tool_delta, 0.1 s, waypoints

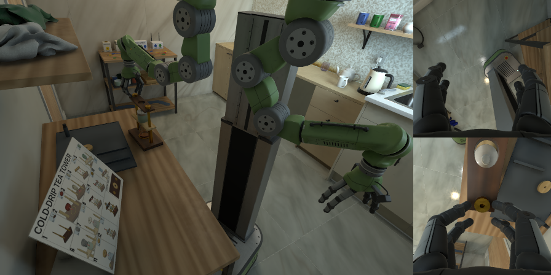R -374 533 1169, 0 100 0, -72 0 -70, 36, tips 18 -27 147, 18 26 147, -18 25 146, -18 -26 146. L 485 554 465, 0 100 0, -100 0 -3, 126, tips 18 74 147, 18 -74 147, -18 -74 147, -18 74 147. Base. Camera 791, 4 57 82, 100 -7 0

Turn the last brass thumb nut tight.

R505512501500500416499t500500500i500500500m500500500r500500501 L500500500500500500500 B500501500
